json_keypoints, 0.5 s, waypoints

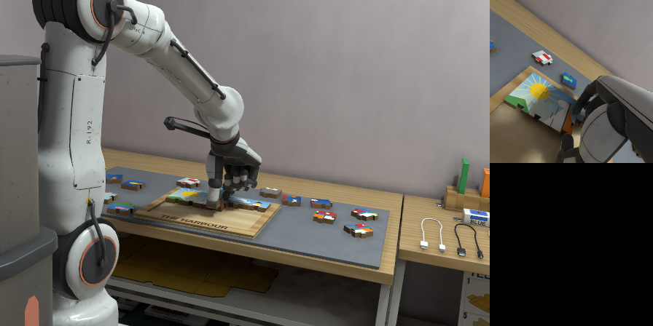R 586 -61 24, 2 3 -100, 100 -3 2, 28, tips 24 33 155, 24 101 157, 9 63 97, -14 58 85, -31 58 78. Base. Camera -592 -445 434, 93 27 -24, 29 -95 8
{"arm": {"points": [583.7, -64.4, 144.1, 562.6, -60.3, 23.7, 610.4, -61.7, 24.7], "thumb": [23.7, 32.6, 154.9], "index": [23.5, 100.8, 156.9], "middle": [9.1, 62.7, 96.8], "ring": [-14.0, 58.5, 85.3], "little": [-31.4, 57.7, 77.6]}, "base": [0.0, 0.0, 0.000]}

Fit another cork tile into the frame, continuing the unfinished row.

{"arm": {"points": [577.5, -45.1, 164.1, 557.0, -38.5, 43.7, 604.3, -45.2, 44.7], "index": [23.6, 100.9, 156.9], "middle": [9.2, 62.2, 104.5], "ring": [-14.0, 57.0, 92.6], "little": [-29.9, 55.5, 84.0]}, "base": [-0.2, -0.4, 0.000]}
